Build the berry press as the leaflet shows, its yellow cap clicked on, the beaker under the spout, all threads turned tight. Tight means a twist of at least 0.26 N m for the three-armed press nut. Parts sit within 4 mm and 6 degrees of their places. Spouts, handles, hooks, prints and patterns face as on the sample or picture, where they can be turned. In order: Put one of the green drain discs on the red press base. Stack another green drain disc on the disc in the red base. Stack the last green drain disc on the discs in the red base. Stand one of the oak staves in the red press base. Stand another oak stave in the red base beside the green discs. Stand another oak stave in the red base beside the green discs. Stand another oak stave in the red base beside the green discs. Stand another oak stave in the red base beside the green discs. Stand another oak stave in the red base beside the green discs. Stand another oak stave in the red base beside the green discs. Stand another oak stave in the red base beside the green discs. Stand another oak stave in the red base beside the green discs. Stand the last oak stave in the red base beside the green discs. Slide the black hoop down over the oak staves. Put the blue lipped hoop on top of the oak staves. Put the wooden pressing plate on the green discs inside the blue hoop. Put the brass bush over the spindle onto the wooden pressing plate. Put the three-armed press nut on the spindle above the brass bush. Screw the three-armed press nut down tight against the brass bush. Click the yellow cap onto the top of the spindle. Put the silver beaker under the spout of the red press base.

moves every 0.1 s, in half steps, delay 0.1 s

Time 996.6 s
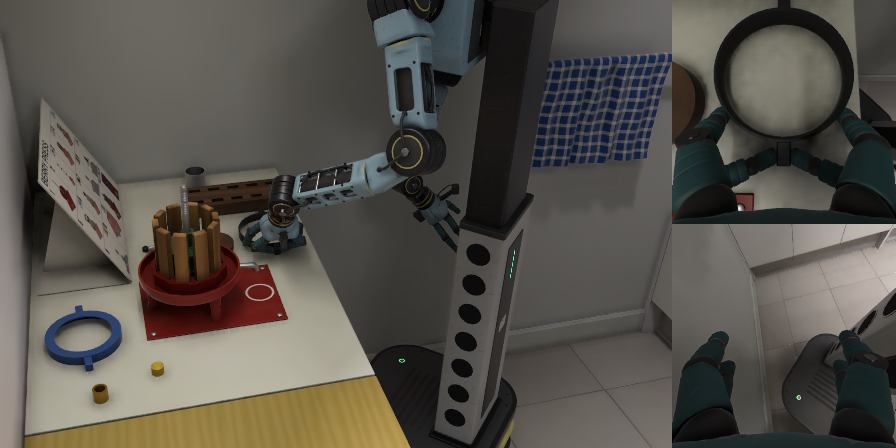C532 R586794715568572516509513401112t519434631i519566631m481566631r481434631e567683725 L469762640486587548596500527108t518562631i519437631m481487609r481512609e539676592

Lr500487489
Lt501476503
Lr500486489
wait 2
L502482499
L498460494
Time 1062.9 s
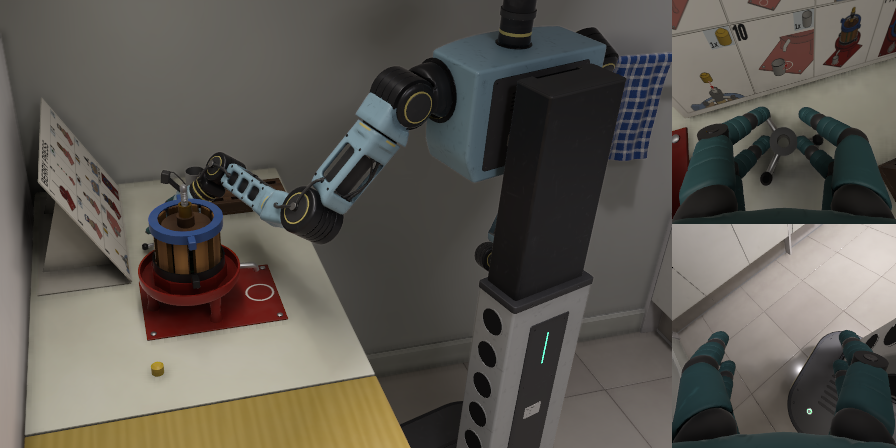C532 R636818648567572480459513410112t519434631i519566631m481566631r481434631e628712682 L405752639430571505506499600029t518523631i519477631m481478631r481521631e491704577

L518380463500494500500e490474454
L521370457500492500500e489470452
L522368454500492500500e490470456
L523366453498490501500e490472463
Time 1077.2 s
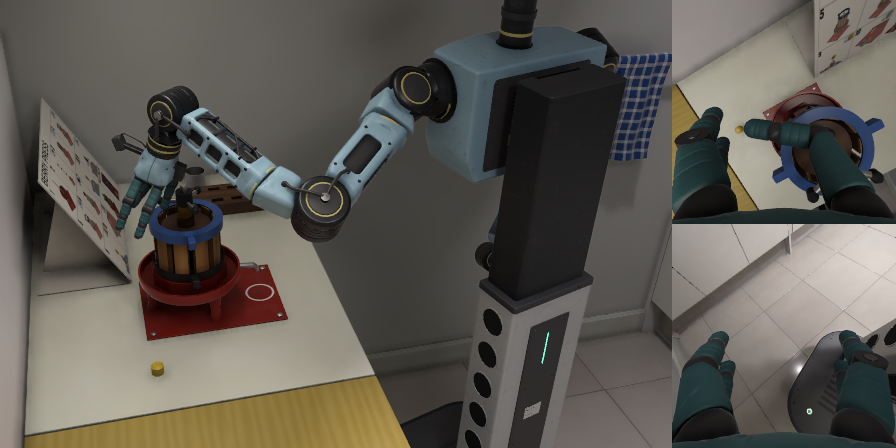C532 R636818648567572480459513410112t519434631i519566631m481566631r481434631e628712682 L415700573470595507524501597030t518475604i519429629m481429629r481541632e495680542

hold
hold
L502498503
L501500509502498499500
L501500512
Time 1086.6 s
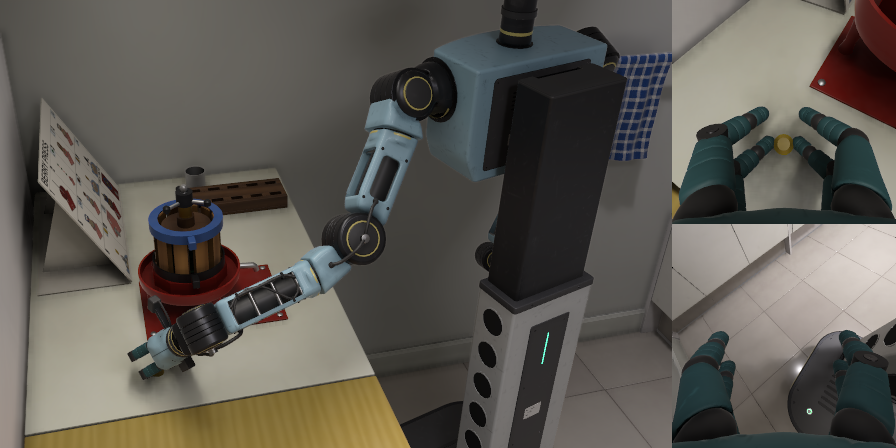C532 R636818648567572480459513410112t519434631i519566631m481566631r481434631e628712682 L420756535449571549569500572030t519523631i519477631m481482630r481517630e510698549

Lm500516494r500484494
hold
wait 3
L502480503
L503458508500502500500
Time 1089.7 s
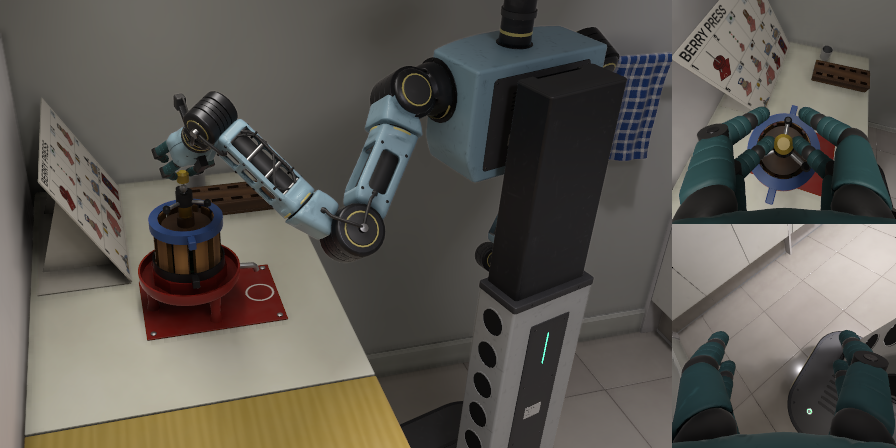C532 R636818648567572480459513410112t519434631i519566631m481566631r481434631e628712682 L429684589463571560585500552029t519523631i519477631m481483631r481516631e509691543

L503504501
L503510501
L503516501499502498500
L503520501
L503520501
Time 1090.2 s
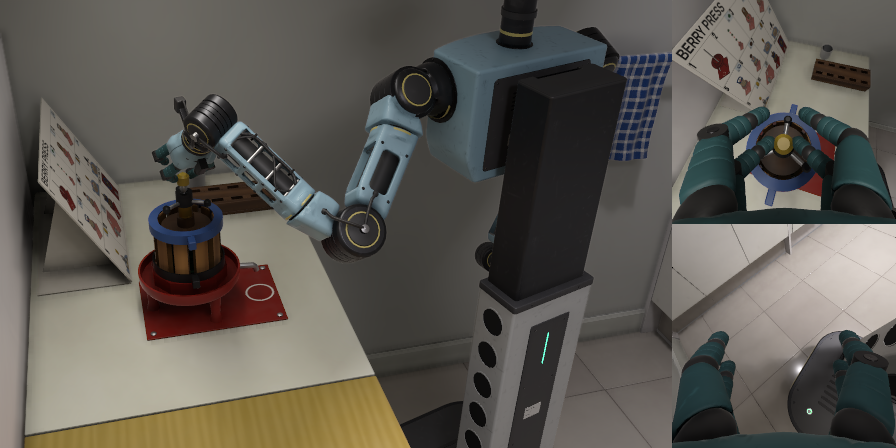C532 R636818648567572480459513410112t519434631i519566631m481566631r481434631e628712682 L429686589464571561586500552029t519523631i519477631m481483631r481516631e509692543

L503518501
L503512501
hold
hold
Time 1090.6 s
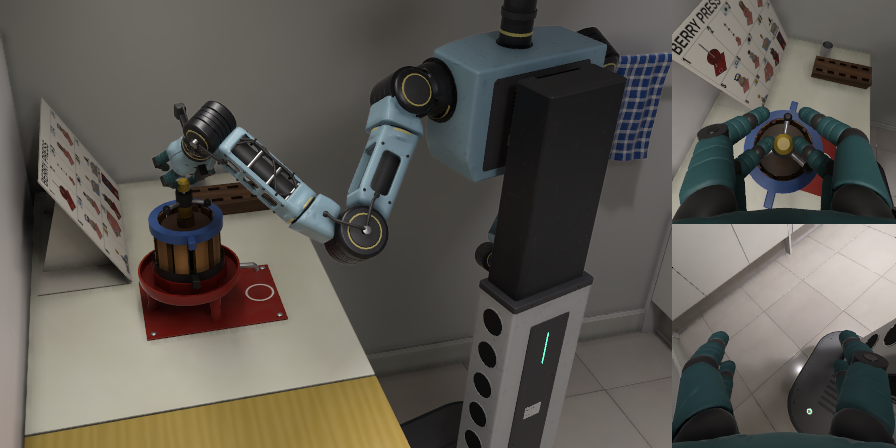C532 R636818648567572480459513410112t519434631i519566631m481566631r481434631e628712682 L429689589464571560586500551029t519523631i519477631m481483631r481516631e511692543

hold
Lm500508497r500492497
L503498501m500501500r500501500
L502490499t500502500i500498500m500498500r500502500
L503480498t500504500i500496500m500496500r500504500
L503474498t500503500i500497500e492486491
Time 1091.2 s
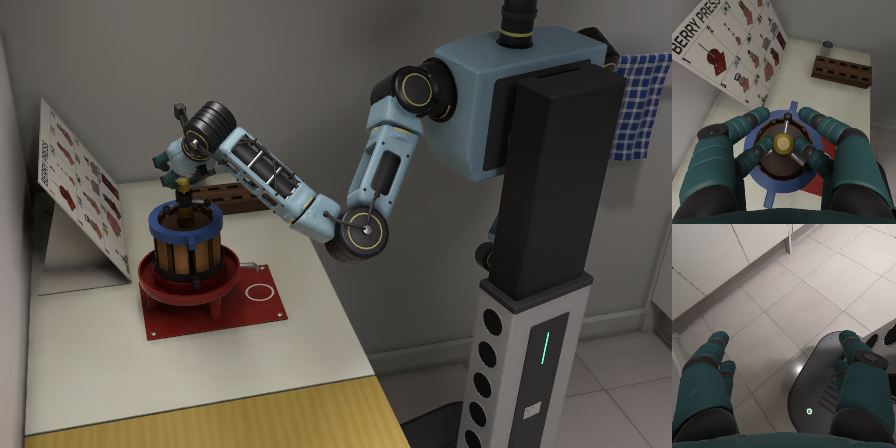C532 R636818648567572480459513410112t519434631i519566631m481566631r481434631e628712682 L429689589464571560586500551030t519523631i519477631m481481631r481518631e510692543

L503472498t500501500
Lm500495500r500505500
Lr500505500
hold
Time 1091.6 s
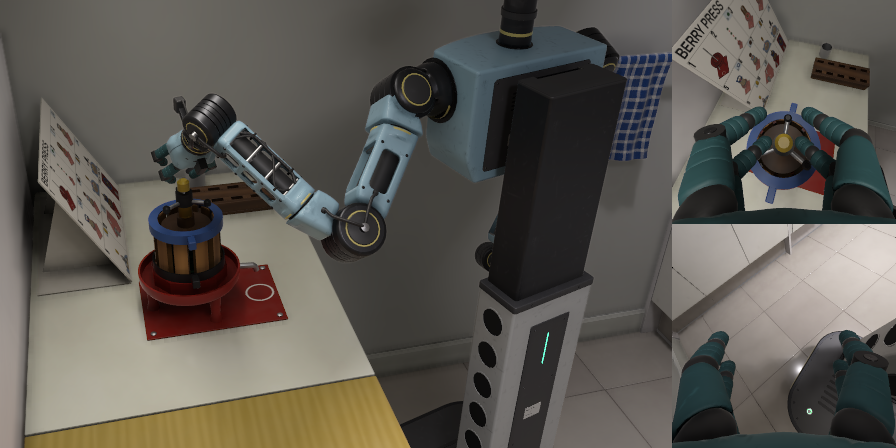C532 R636818648567572480459513410112t519434631i519566631m481566631r481434631e628712682 L429685588464571560586500551035t519526631i519474631m481478631r481521631e509691542

hold
hold
Lt500495500i500505500m500505500r500496500
hold
Lt500495500i500505500m500505500r500496500
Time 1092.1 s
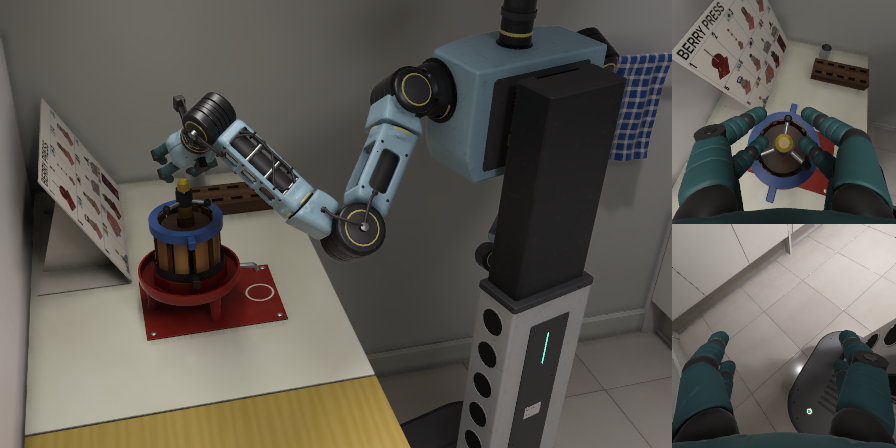C532 R636818648567572480459513410112t519434631i519566631m481566631r481434631e628712682 L429685588464571560586500551035t519525631i519474631m481474631r481525631e509690542

Lt500495500i500505500m500505500r500496500
Lt500495500i500505500m500505500r500496500
Lt500495500i500505500m500505500r500496500
Lt500495500i500505500m500505500r500496500
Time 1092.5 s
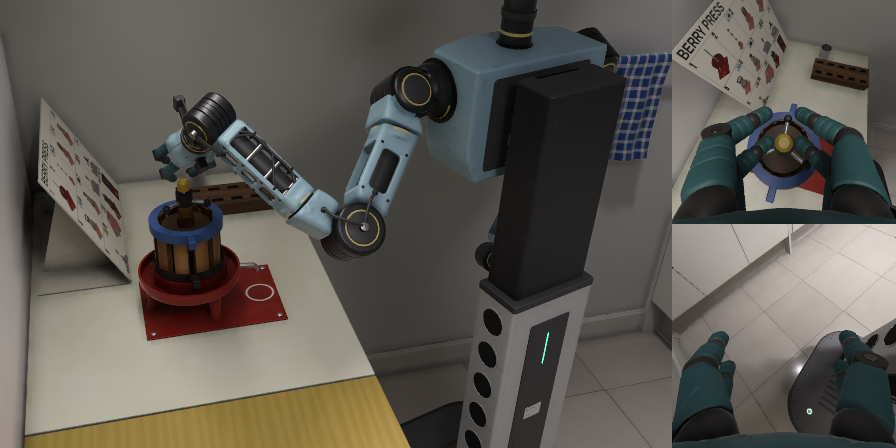C532 R636818648567572480459513410112t519434631i519566631m481566631r481434631e628712682 L429685588464571560586500551020t519518631i519481631m481481631r481520631e509690542

Lt500495500i500505500m500505500r500496500
Lt500495500i500505500m500505500r500496500
Lt500495500i500505500m500505500r500496500
Lt500495500i500505500m500505500r500496500
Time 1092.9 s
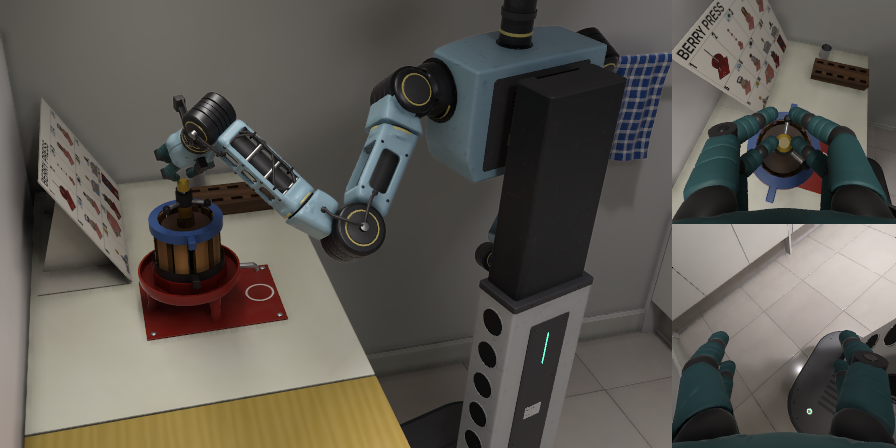C532 R636818648567572480459513410112t519434631i519566631m481566631r481434631e628712682 L429685588464571560586500551009t519512631i519487631m481487631r481515631e509690542

Lt500495500i500505500m500505500r500496500
Lt500495500i500505500m500505500r500501500
L503504501t500497500i500505500m500505500
L503510501t500492496i500512494m500512494r500488495
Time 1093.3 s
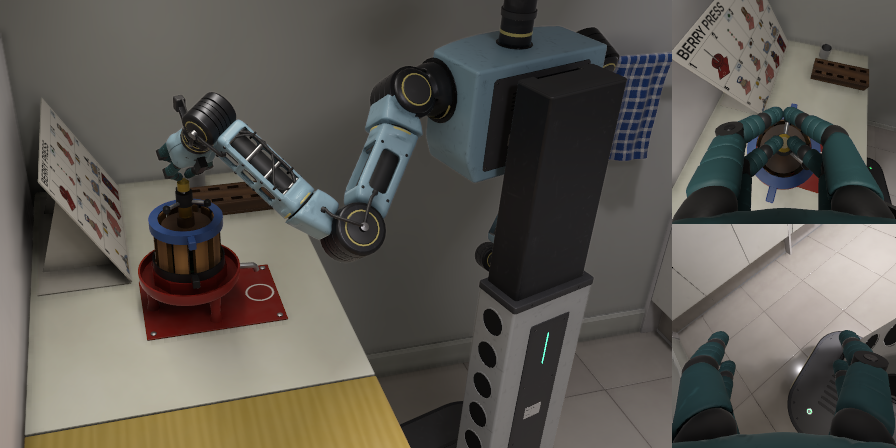C532 R636818648567572480459513410112t519434631i519566631m481566631r481434631e628712682 L429685588464571560586500551000t519506631i519492631m481493631r481511631e509690542

L503516501t500488494i500518490m500517491r500481492
L503520501t500495497i500508496m500507496r500492498
L504522502t500498499i500504498m500504498r500497500
L503522501m500505498r500498500
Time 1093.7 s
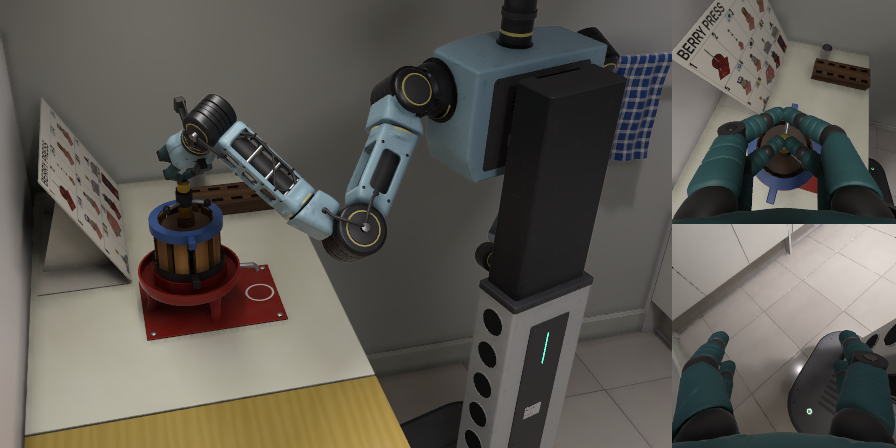C532 R636818648567572480459513410112t519434631i519566631m481566631r481434631e628712682 L429685588464571561586500551000t519505631i519494631m481494631r481508629e510691542

L500524500t500498499i500504498
Li500504498
L499524498
L499526498
hold
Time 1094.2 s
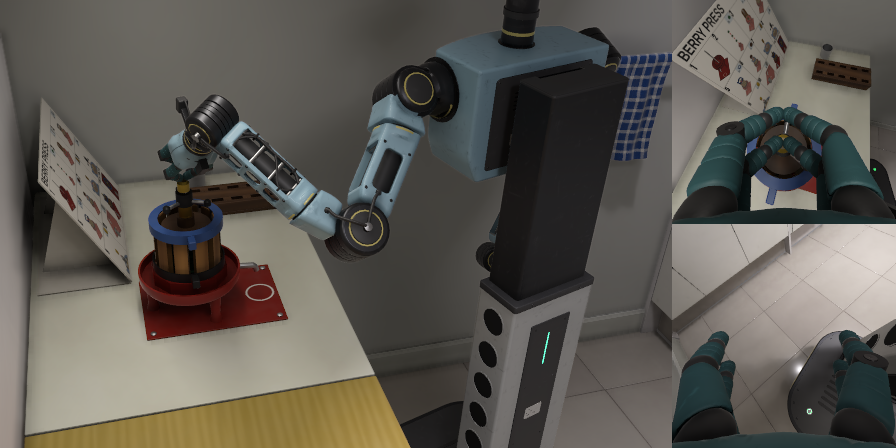C532 R636818648567572480459513410112t519434631i519566631m481566631r481434631e628712682 L429685588463570560586502551000t519505631i519493631m481491631r481507629e510691542

Lt500498499
L499526498
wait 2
L500496500t500502500i500500499m500503499r500502501
L498472508501498494500t500516502i500486502m500489502r500515503
L493478539502496496500t500528501i500470501m500473501r500529502
L490494574504494499500t500533500i500467500m500468500r500532501
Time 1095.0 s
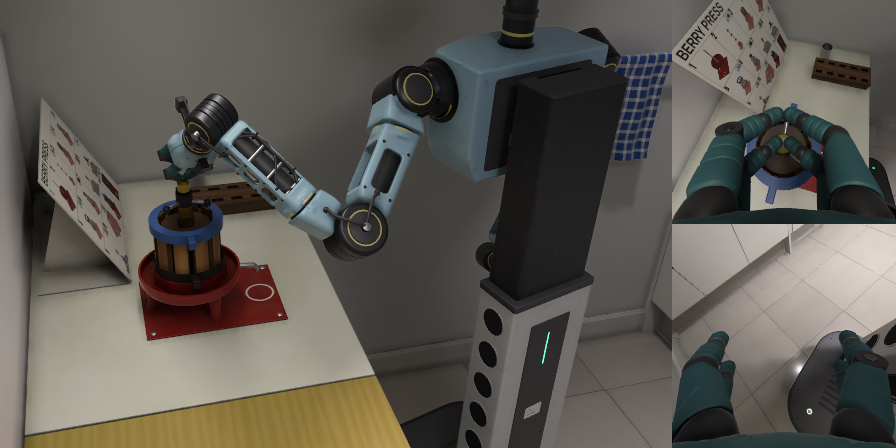C532 R636818648567572480459513410112t519434631i519566631m481566631r481434631e628712682 L429685589464571560586501551003t519510631i519490631m481490631r481510630e509691542

L490524606506494501500
L490544623505492504500
L486556628505492504500e485510517
L484560629505492504500t500501500e481506518
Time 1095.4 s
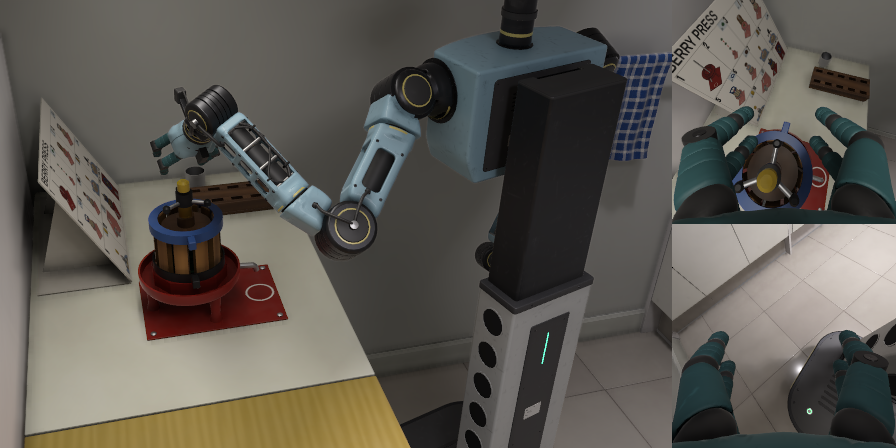C532 R636818648567572480459513410112t519434631i519566631m481566631r481434631e628712682 L427686599462570560584499554064t519541632i519461632m481462632r481538632e506691544

L486562628507492503500t500499500i500501500
L487562630507492503500i500501500
L487562630505492504500
L487562630505492504500
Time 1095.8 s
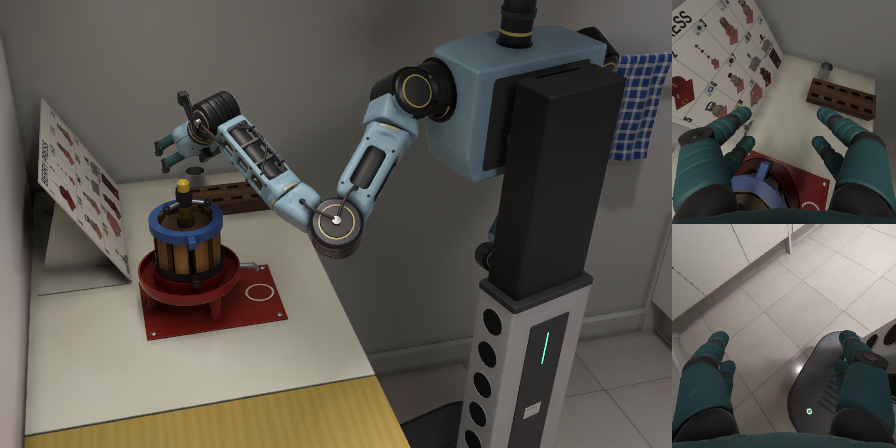C532 R636818648567572480459513410112t519434631i519566631m481566631r481434631e628712682 L424695620459569560582499557068t519542631i519458631m481458631r481541631e502692547

L487562630505492504500
L489562629505494504500
L489562629506494505500
L487562627506492505500e452512572
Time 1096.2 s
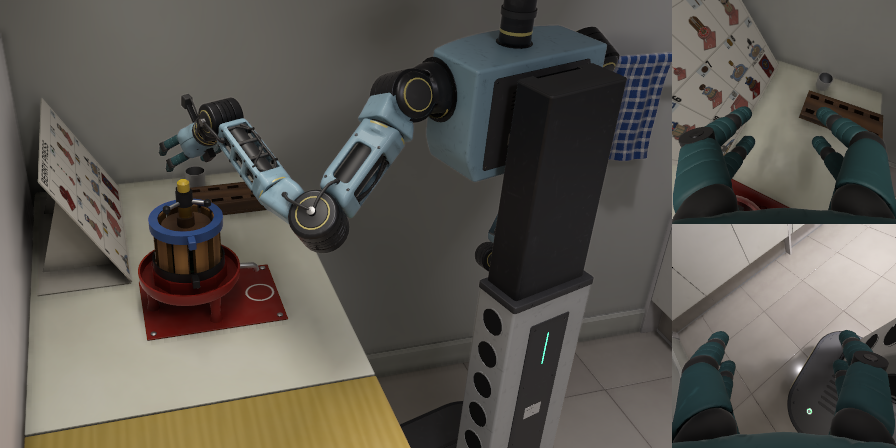C532 R636818648567572480459513410112t519434631i519566631m481566631r481434631e628712682 L421706643455566560579499561067t519541631i519458631m481458631r481541631e494692554

L486562628505492504500
L486562628505492504500
L486562628505492504500
L487562630505492504500
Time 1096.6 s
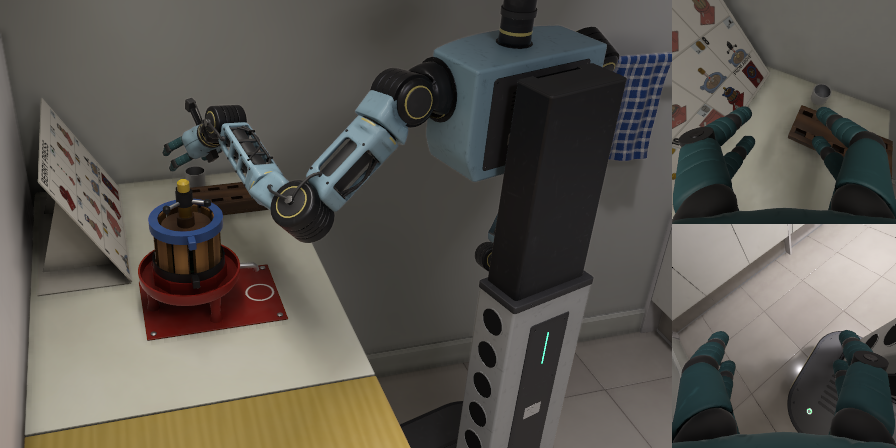C532 R636818648567572480459513410112t519434631i519566631m481566631r481434631e628712682 L419715660452564559576498564067t519541631i519458631m481458631r481541631e487695567

L487560630505492504500
L488560632505494504500
L488560632506494505500
L490560630505494507500
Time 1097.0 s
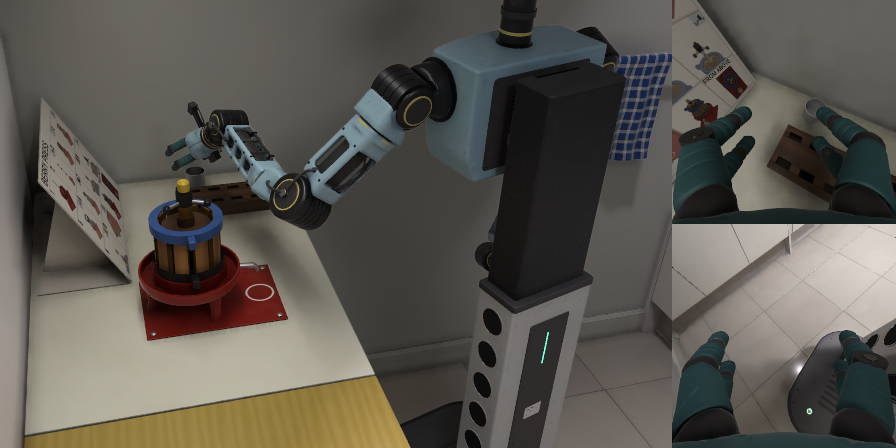C532 R636818648567572480459513410112t519434631i519566631m481566631r481434631e628712682 L416726682448562558573498568067t519541631i519458631m481458631r481541631e486701586

L491558625503492505500
L492554617503494505500
L497542594502494503500
L500530568
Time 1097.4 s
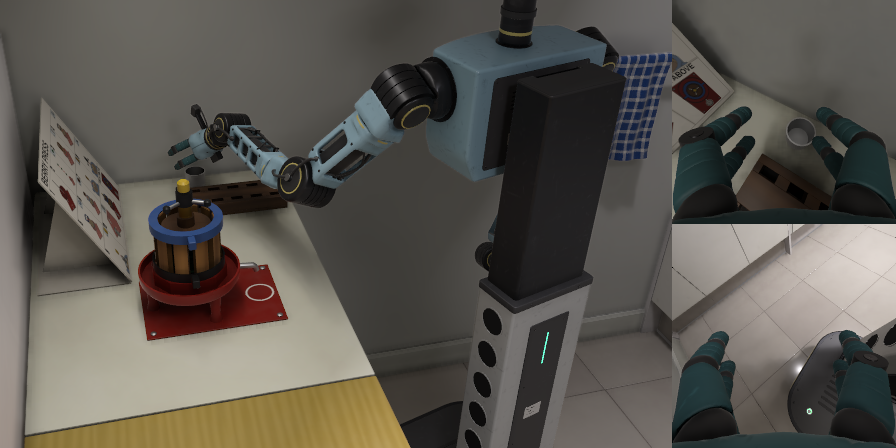C532 R636818648567572480459513410112t519434631i519566631m481566631r481434631e628712682 L413736702444560558570497571067t519541631i519458631m481458631r481541631e489701608

L503516539501498502500
hold
hold
hold
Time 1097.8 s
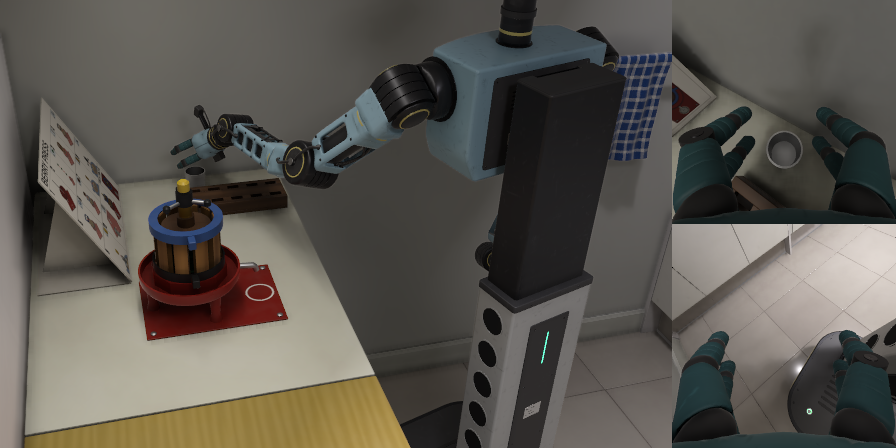C532 R636818648567572480459513410112t519434631i519566631m481566631r481434631e628712682 L413740711442558557569498572067t519541631i519458631m481458631r481541631e490698618

hold
L504514499499500503500
L504530499
L504548499499500506500
